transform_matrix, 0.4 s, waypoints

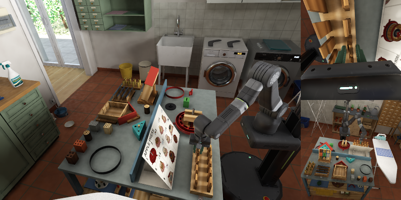R 552 290 121, 0 0 -100, 99 -14 0, 26. Base. Camera 720 960 979, 12 -80 -59, -99 -12 -4
matrix: 0.141 0.990 -0.001 0.552 0.990 -0.141 0.000 0.290 0.000 -0.001 -1.000 0.121; gripper: 0.026
base: 0.000 0.000 0.000

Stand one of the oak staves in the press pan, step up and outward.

matrix: 0.141 0.990 -0.001 0.552 0.990 -0.141 0.005 0.290 0.004 -0.001 -1.000 0.121; gripper: 0.000
